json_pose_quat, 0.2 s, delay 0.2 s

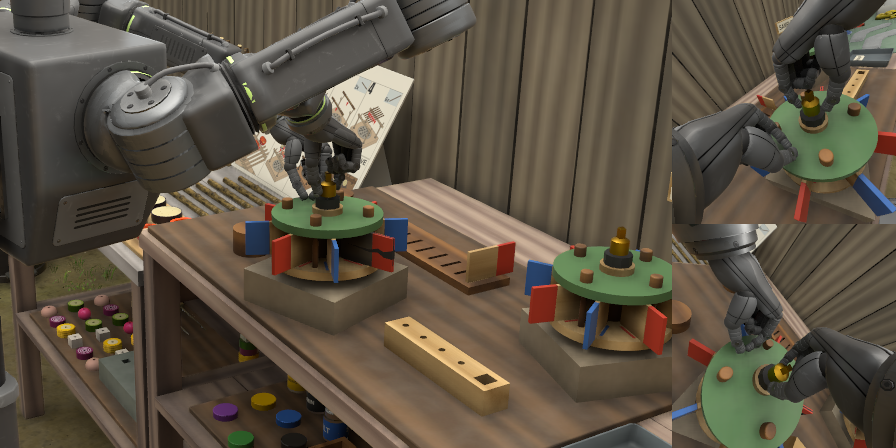R 461 -35 187, 0 0 -100, 100 7 0, 14, tips 12 20 105, 13 58 105, 6 37 62, -8 34 55, -18 33 50. L 476 23 154, -27 -32 -91, -74 67 -1, 0, tips 17 -33 103, 14 -45 103, 6 -37 60, -8 -34 54, -18 -33 48. Base. Camera -557 -1137 705, 64 68 -36, 74 -68 3
{"right": {"position": [0.461, -0.035, 0.187], "rotation": [0.002, 0.683, 0.731, -0.001], "gripper": 0.014, "thumb": [0.012, 0.020, 0.105], "index": [0.013, 0.058, 0.105], "middle": [0.006, 0.037, 0.062], "ring": [-0.008, 0.034, 0.055], "little": [-0.018, 0.033, 0.050]}, "left": {"position": [0.476, 0.023, 0.154], "rotation": [0.194, 0.397, -0.893, 0.093], "gripper": 0.000, "thumb": [0.017, -0.033, 0.103], "index": [0.014, -0.045, 0.103], "middle": [0.006, -0.037, 0.060], "ring": [-0.008, -0.034, 0.054], "little": [-0.018, -0.033, 0.048]}, "base": [0.000, 0.000, 0.000]}

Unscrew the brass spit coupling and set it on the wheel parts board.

{"right": {"position": [0.460, -0.036, 0.186], "rotation": [-0.001, 0.360, 0.933, -0.005], "gripper": 0.008, "thumb": [0.013, 0.025, 0.104], "index": [0.013, 0.056, 0.104], "middle": [0.006, 0.036, 0.062], "ring": [-0.008, 0.034, 0.054], "little": [-0.017, 0.033, 0.050]}, "left": {"position": [0.475, 0.023, 0.145], "rotation": [0.195, 0.397, -0.892, 0.088], "gripper": 0.006, "thumb": [0.013, -0.026, 0.105], "index": [0.013, -0.053, 0.105], "little": [-0.017, -0.033, 0.048]}}
